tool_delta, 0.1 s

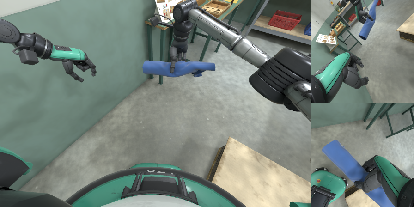R 80 372 437, -5 82 -57, 7 57 82, 23, tips 19 19 125, 21 61 127, 4 53 126, -13 53 121, -28 51 109. L -277 333 352, 0 100 -1, -76 0 -65, 20, tips 15 -22 124, 16 -72 125, 6 -43 74, -10 -41 66, -21 -39 60. Base. Head 4 52. Camera 526, 0 83 55, 100 1 0

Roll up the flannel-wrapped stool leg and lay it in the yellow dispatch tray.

R500500500500500500486t497522495i499486495m500494497r500499500l501498499 L500500500500500500499t500500500i500500500m500500500r500500500l501500499 B509500490
